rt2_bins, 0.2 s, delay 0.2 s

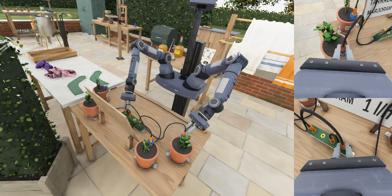R 675 -77 82, 59 40 -70, 57 -82 1, 14. L 634 389 177, 68 -29 -67, -39 -92 0, 14. Base. Camera 1210 541 759, -64 -51 -57, -66 74 8

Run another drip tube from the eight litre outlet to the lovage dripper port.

0 128 128 128 128 128 128 255 128 128 128 128 128 128 254 128 128 128
